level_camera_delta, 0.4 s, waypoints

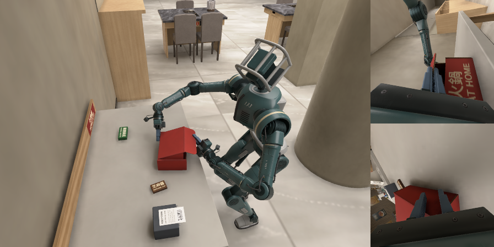R -180 978 1118, 1 73 -68, 0 68 73, 30. L 47 921 1076, -56 -24 79, -38 92 1, 3. Base. Camera 1810, 0 61 80, 100 1 0

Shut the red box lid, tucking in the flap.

R500500500500500500500 L495479497500500500498
